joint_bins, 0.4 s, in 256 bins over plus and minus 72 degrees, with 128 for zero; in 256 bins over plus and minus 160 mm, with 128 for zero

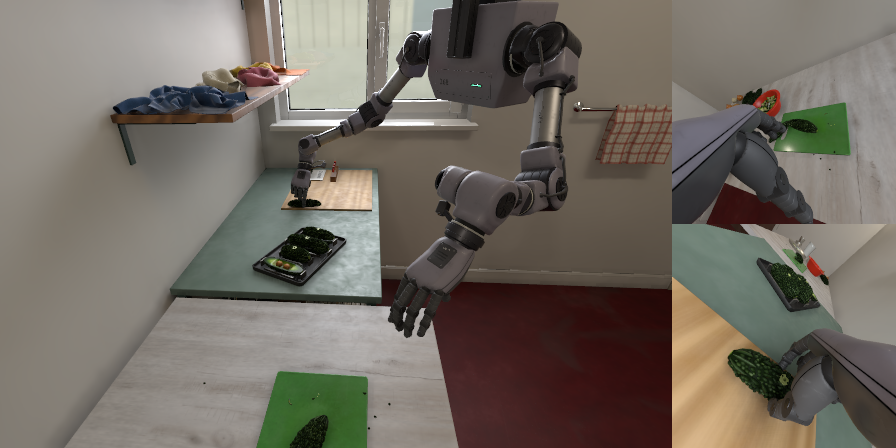R joints -1 44 64 87 -57 -92, 376 -538 26, 11 -8 -99, 61 79 1, 25, tips 15 20 124, 23 76 125, 5 44 72, -11 40 63, -27 38 57. L joints 23 24 88 24 -74 -1, 593 425 239, 0 0 -100, -100 0 0, 96, tips 15 12 123, 26 -105 124, 5 -106 125, -16 -106 122, -40 -102 103. Torso joints 585. Base. Camera 962 766 674, -44 -76 -47, -86 51 -3

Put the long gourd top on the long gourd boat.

115 136 157 124 135 155 26 128 129 128 128 127 128 128 128 124 128 128 125 128 128 126 128 128 128 128 128 128 255 128 128 128 128 128 128 128 128 128 128 128 128 128 128 128 128 128 128 128
